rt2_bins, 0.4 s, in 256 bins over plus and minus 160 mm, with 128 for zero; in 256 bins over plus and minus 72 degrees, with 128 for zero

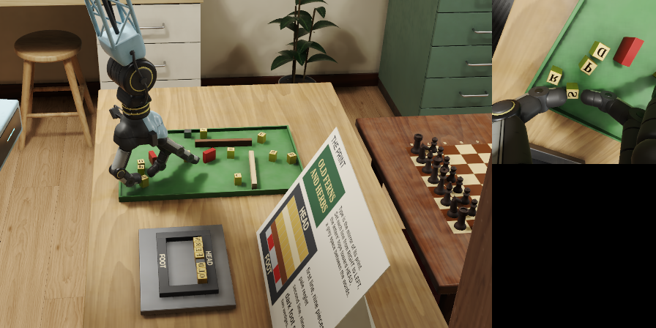R 448 213 28, 5 4 -100, 75 66 7, 18, tips 0 -22 158, 30 122 159, 0 19 160, -30 123 159. Camera 698 -1245 1030, -1 84 -55, 100 3 3

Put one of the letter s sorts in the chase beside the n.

0 128 128 128 128 128 128 242 128 131 128 128 128 128 128 124 128 128 128 128
